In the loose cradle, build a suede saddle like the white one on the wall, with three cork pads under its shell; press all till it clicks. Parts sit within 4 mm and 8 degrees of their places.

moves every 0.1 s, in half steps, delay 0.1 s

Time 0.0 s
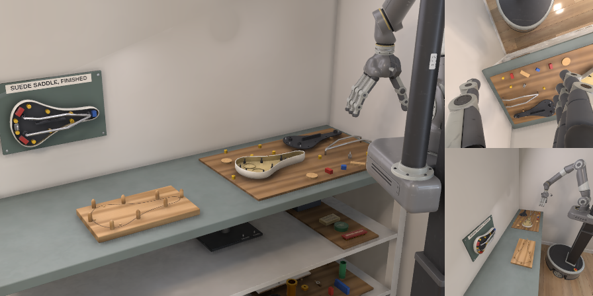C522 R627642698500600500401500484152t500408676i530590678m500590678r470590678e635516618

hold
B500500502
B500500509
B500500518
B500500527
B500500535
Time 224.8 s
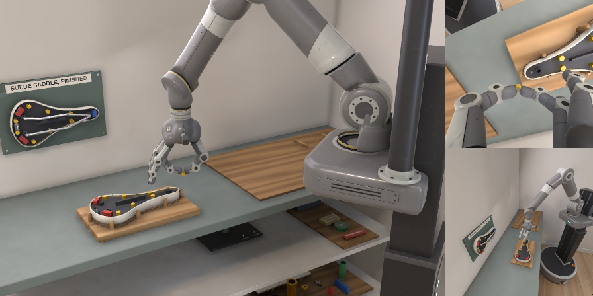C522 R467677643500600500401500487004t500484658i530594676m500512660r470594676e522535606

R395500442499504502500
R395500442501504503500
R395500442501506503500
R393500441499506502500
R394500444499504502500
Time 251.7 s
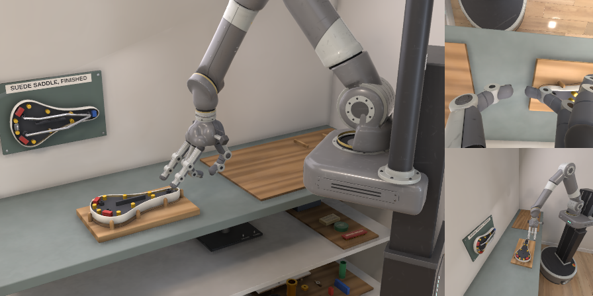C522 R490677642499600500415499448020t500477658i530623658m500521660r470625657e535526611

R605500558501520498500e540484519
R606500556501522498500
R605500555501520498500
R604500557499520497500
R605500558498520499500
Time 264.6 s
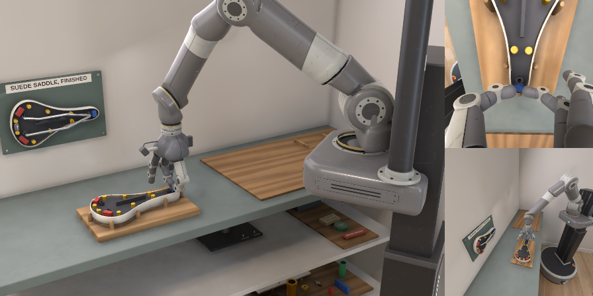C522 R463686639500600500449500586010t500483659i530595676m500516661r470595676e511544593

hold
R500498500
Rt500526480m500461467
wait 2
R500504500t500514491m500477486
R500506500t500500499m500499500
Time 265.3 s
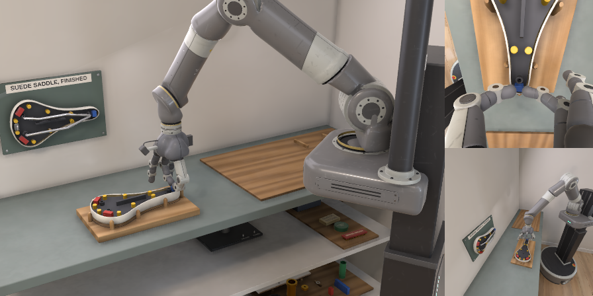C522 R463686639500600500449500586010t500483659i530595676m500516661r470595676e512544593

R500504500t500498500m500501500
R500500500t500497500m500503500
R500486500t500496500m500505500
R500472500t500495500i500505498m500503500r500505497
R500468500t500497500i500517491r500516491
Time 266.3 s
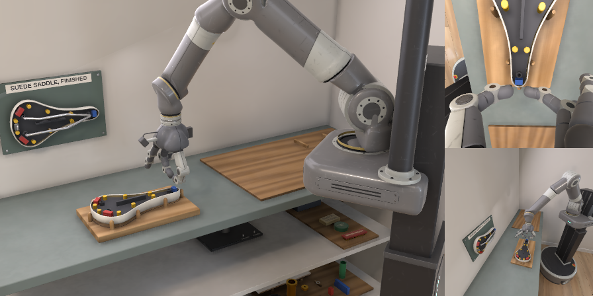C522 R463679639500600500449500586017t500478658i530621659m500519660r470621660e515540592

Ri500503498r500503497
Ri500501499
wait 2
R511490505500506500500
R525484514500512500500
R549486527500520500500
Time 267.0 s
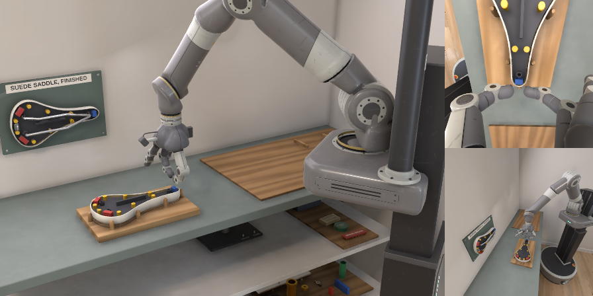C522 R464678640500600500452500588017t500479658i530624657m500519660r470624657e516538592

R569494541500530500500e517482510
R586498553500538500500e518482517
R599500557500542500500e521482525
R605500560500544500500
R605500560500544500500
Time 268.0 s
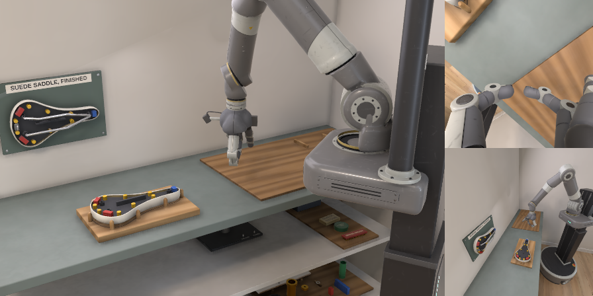C522 R515677669500600500526500597017t500479658i530624657m500519660r470624657e528531609

R603500559501544498500
R602500561500544500500
R602500561500546500500e510514549
R603500559501546498500
R603500559501544498500
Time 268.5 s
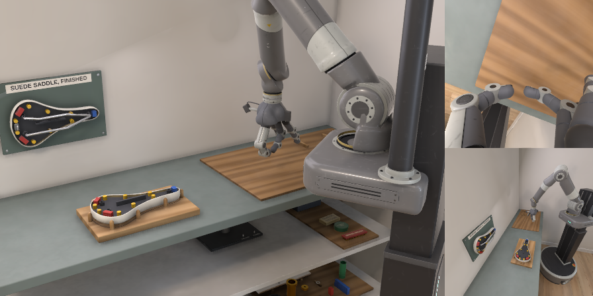C522 R544677686500600500565501576017t500479658i530624657m500519660r470624657e532534623

R602500561501544498500
R602500561500544500500
R602500561502544501500
R603500559503544499500
R603498559501544498500
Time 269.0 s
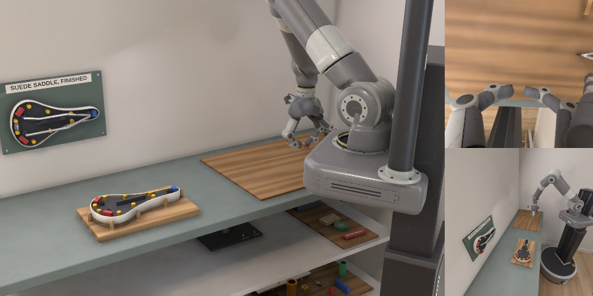C522 R573677702500600500591500542017t500479658i530624657m500519660r470624657e539541641

R602498561501544498500
R602500561500544500500
R601502558502544501500
R596502555503540499500
R584504548501536498500
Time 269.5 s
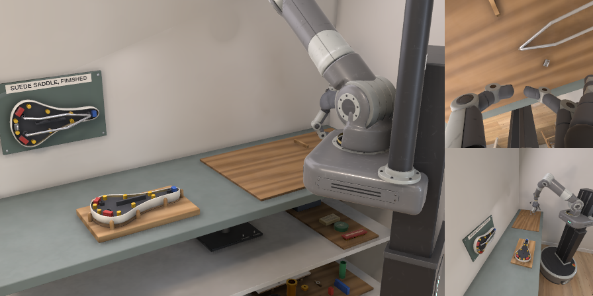C522 R601677718500600500600500501017t500479658i530624657m500519660r470624657e549553658

R561520535501526498500
R540538523503516499500
R519538511503508499500
R505528503
R498514499
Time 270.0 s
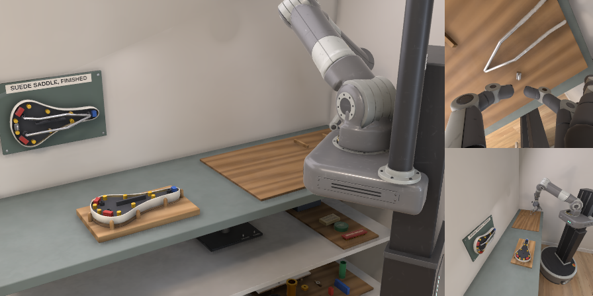C522 R614684726500600500598500483017t500479658i530624657m500519660r470624657e555562666

R498506499
R498500499500500500500
hold
R500500500
hold
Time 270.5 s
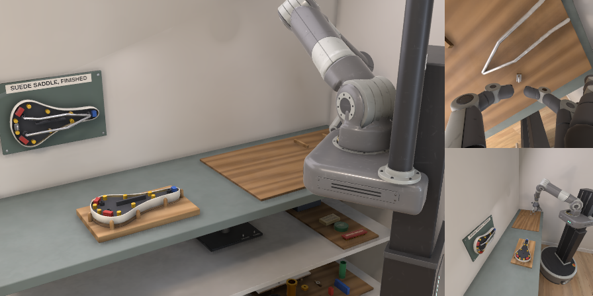C522 R613685725500600500598500483017t500479658i530624657m500519660r470624657e555563666

hold
hold
R501512503e496512505
R501526503e498522510
R501538503500498500500
R501542503
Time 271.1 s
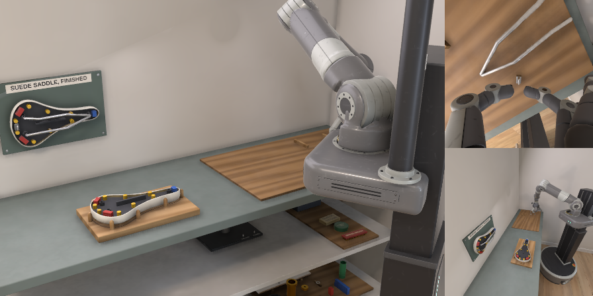C522 R614689726500600500599500483017t500479658i530624657m500519660r470624657e555567668

R501534503
R500524500
R500510500
hold
R500500500
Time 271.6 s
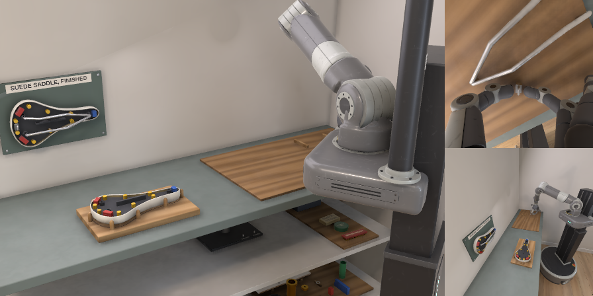C522 R614696726500600500599500484017t500479658i530624657m500519660r470624657e556570670

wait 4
Rt500505500m500495500
R499502497
Rt500505500m500495500
Rt500504500m500495500
Rt500504500m500495500
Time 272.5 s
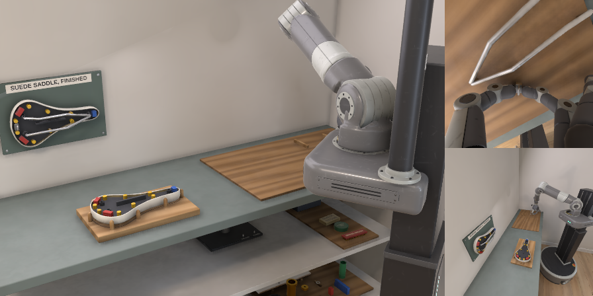C522 R614697726500600500599500484008t500483658i530624657m500514660r470624657e555570670

Rt500504499m500495500
Rt500501498m500497498r500499501
Rt500502497i500495504m500495496r500496504
Ri500493506r500495505
Rt500504498i500493506m500494497r500492506
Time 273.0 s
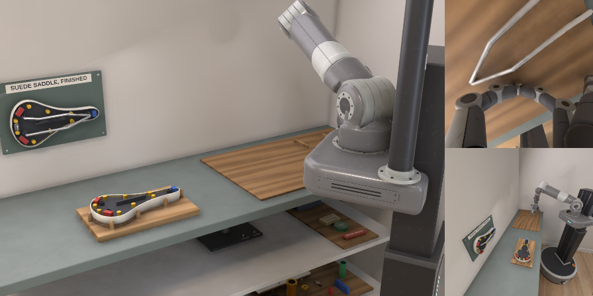C522 R614697726500600500599500484005t500484658i530622659m500512660r470623659e555570670

Rt500505498i500493506m500493497r500494505
Ri500492506r500494505
Rt500506497i500493505m500492496r500492506
Ri500494504m500491496r500495504
Ri500494504m500490495r500497502
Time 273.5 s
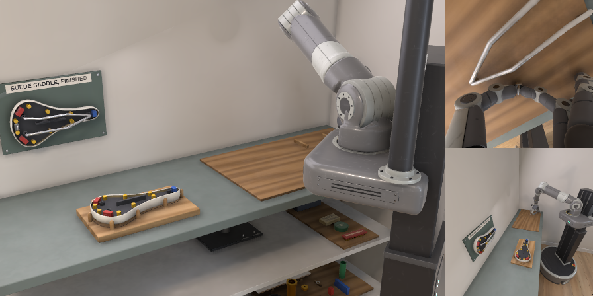C522 R614696726500600500599500484004t500484658i530611668m500512660r470612668e555570670

Rt500507496i500493504m500489494r500498502
R500500500
Ri500494504
R500492500i500493504
R500478500
R500458500
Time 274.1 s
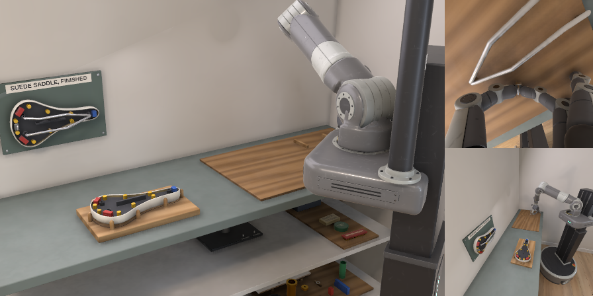C522 R614696726501600500599499484004t500484658i530604672m500512660r470608670e555570670

R500440500i500497501r500500499
R500442500
R500460500i500497501
R500478500i500496501
hold
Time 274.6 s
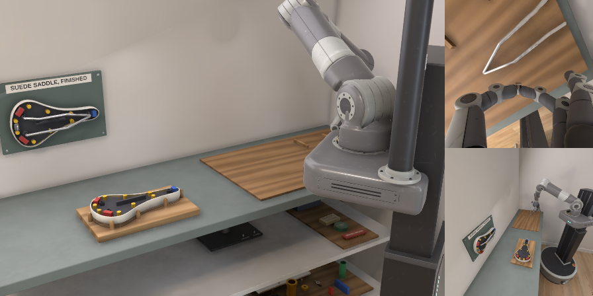C522 R614683726500600500599500484004t500484658i530597675m500512660r470603674e555562666

R500498500
hold
hold
hold
R495484497500498500500
R486472491500492500500
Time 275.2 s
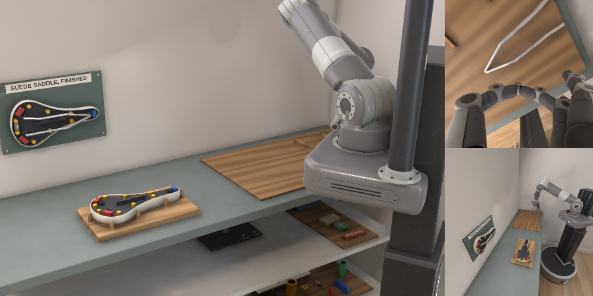C522 R613681726500600500599500484004t500484658i530594676m500512660r470602674e554560665

R464474477500480500500
R440484463500468500500
R416492452500456500500
R403498444500446500500
R396500439498444499500e459454437
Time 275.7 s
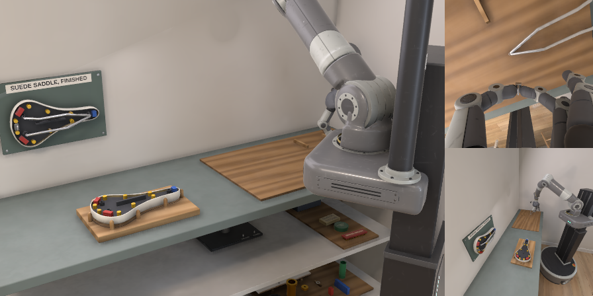C522 R595677716500600501598500519004t500484658i530594676m500512660r470602674e547548653

R396498439498444499500e463458437
R396500439497444501500e471460438
R397500437499444502500
R396500439500442500500
R396500439498442499500
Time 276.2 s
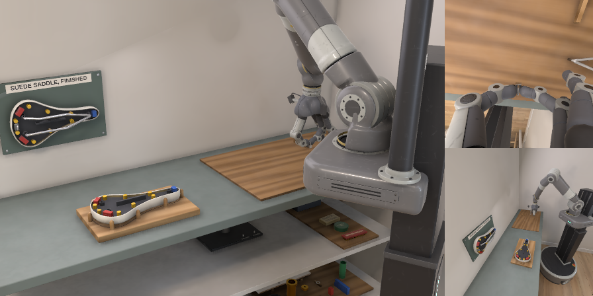C522 R569677700500600501578499563004t500484658i530594676m500512660r470602674e540538638

R396500439497444501500
R398500439497446501500
R398500439499444502500
R396500439499444502500
R396500439500444500500
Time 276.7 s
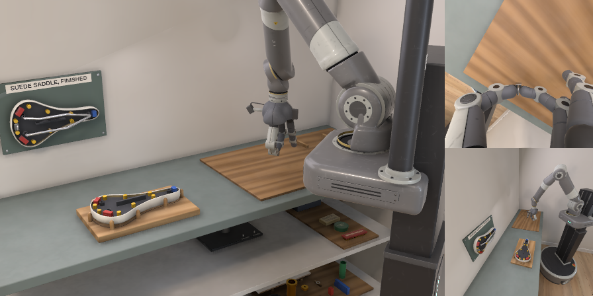C522 R537677682500600500528500596004t500484658i530594676m500512660r470602674e535530620

R396500439498444499500
R396500439497444501500
R398500439499444502500
R398498439499444502500
R396498439500444500500e476506460
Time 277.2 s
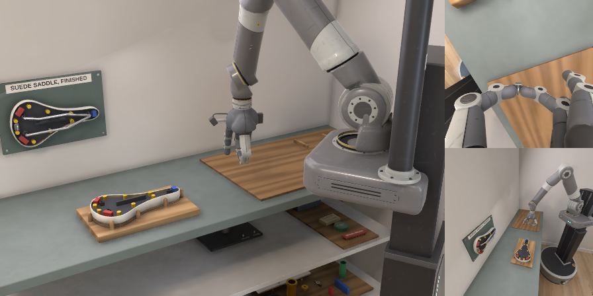C522 R512677667500600500479500598004t500484658i530594676m500512660r470602674e532529611

R396500439500444500500e474510461
R396500439499444502500
R398500439499444502500
R398500439499442502500
R396500439499442502500
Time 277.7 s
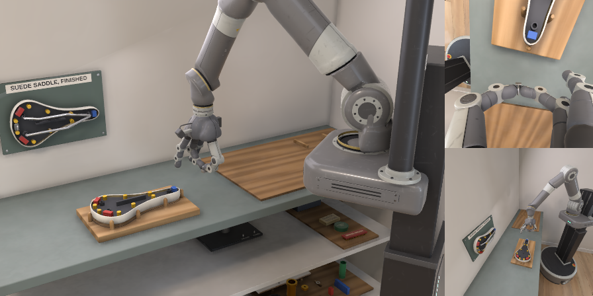C522 R483677650500600500431500572004t500484658i530594676m500512660r470602674e525532602

R396500439500444500500
R398500439500444500500
R396500439499444502500
R395500440499444502500
R398500439499444502500
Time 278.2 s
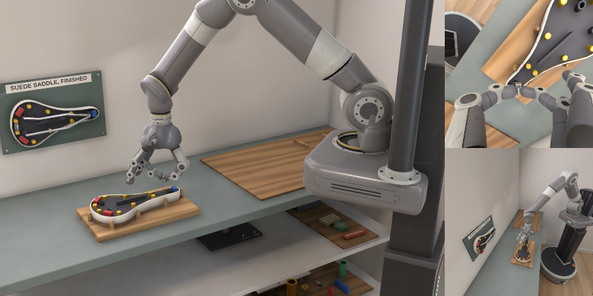C522 R451677631501600500402501519004t500484658i530594676m500512660r470602674e514541596

R396500439499444502500e462542482
R398500439501444503500e460548481
R398500439501444503500
R401500443499448502500
R414504451499454502500
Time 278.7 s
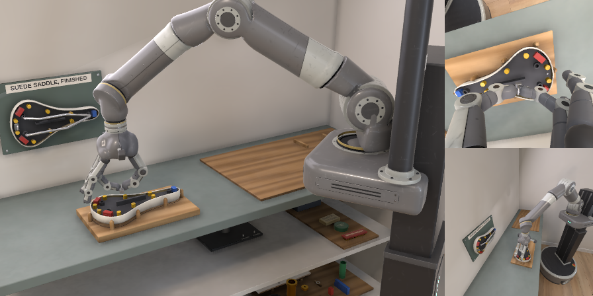C522 R425677616500600500404500471004t500484658i530594676m500512660r470602674e506552593

R434510461499462502500
R459514474499478502500
R481518489501490503500
R493514497
hold
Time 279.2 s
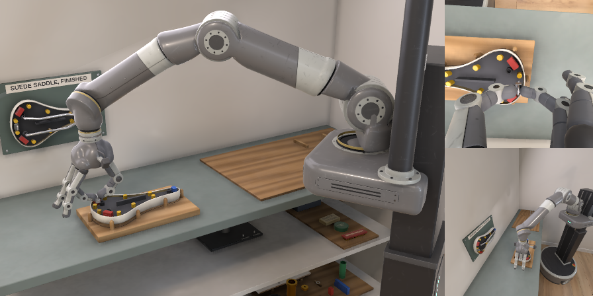C522 R412680608500600500414500448004t500484658i530594676m500512660r470602674e498565592

hold
hold
hold
hold
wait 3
R500514500
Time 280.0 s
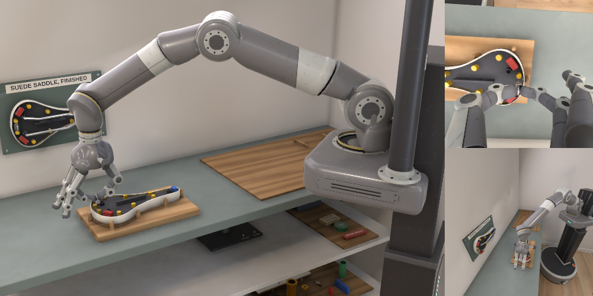C522 R412680608499600500414500448004t500484658i530594676m500512660r470602674e498565592

R501528503500502500500
R501530503500504500500
R499522502
R500512500
hold
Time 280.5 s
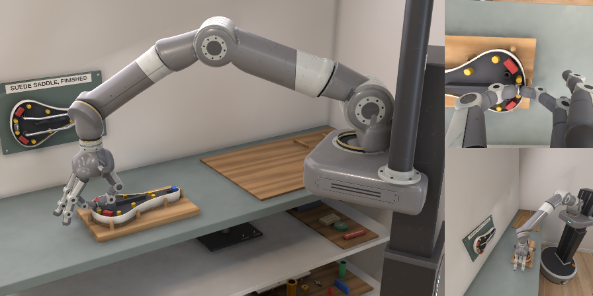C522 R412687609500600500413500450004t500484658i530594676m500512660r470602674e497569593

R500500500
hold
Rt500509495i500503499m500485491r500507495
Rt500517490i500507497m500474481r500509494
Rt500524483i500505498m500464469
R502506501t500525482i500501500m500463468r500507496
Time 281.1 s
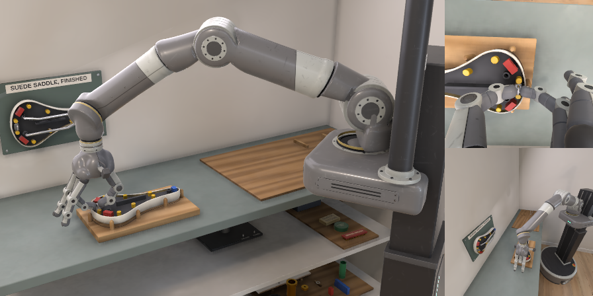C522 R412687609499600500413500450003t500485658i530599674m500512660r470605672e497569593

R500512500i500498501
R500522500r500503498
R502532501t500524483i500498501
R504538502
R504542502t500524483m500462470
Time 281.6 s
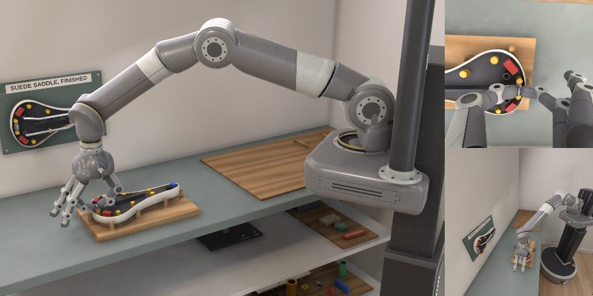C522 R411688608498600500413499450004t500485657i530597675m500513660r470609669e496570593

R504544502
R504542502500500496500
R504530502
R504516502
R504502502
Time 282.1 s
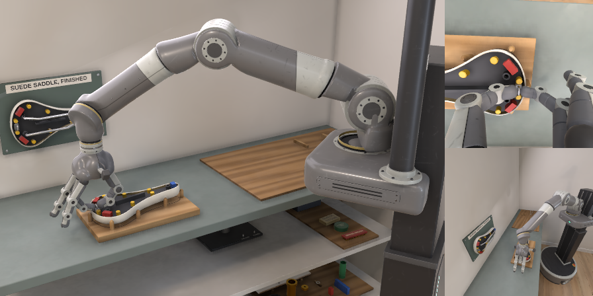C522 R411688608499600500413499450004t500485657i530597675m500513660r470609669e496570593

R504492502
R504490502
Rt500523483m500466472
Rt500520485i500501499m500468475
Ri500502499m500469474r500501499
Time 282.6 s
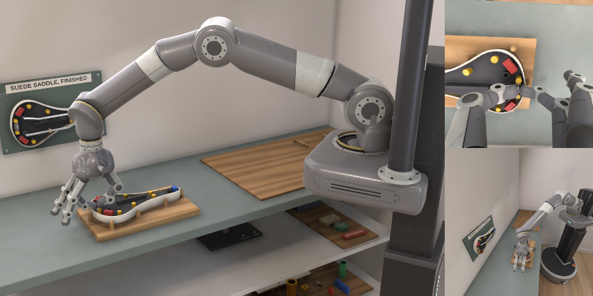C522 R412686609500600500413500450000t500487657i530597675m500511661r470609669e497569593

hold
Rt500519486i500502499m500467473
Rm500467472r500498501
Rt500520485m500466471r500496502
hold
Ri500499501m500465470r500495503
Rt500516489m500472478
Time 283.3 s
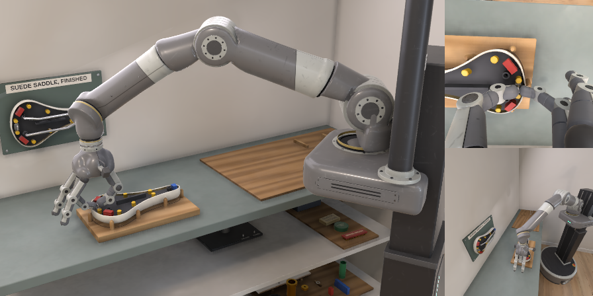C522 R412686609499600500413499450000t500487657i530599674m500511661r470605671e497568593

R500502500t500506497i500499500m500489494r500499500
R500504500t500499500i500500499m500501500r500503498
R501504498t500498500i500501499m500502500
R501502498t500496500m500503500
R501490498t500495500m500504500
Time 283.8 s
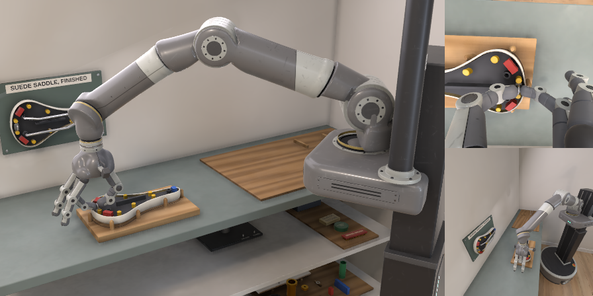C522 R412687609500600500413500450004t500486657i530599674m500513662r470606671e497569593

R500474500t500494501i500511494m500505499r500509494
R502454501t500497501i500515491m500503499r500513491
R502444501t500499500i500515490m500501499r500514490
R500454500i500512492r500510492
R500474500i500508494
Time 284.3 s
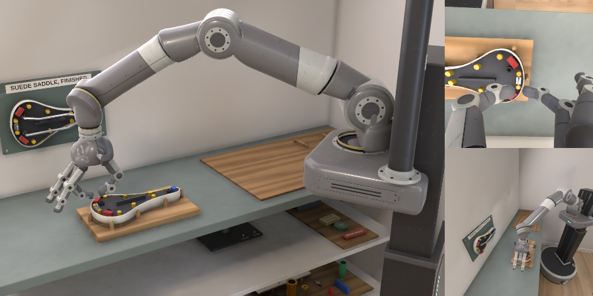C522 R412676609500600500413500450012t500481658i530616663m500517661r470622659e499563592

R500488500i500507495r500502498
R500494500i500506496r500504496
hold
hold
Rr500503497
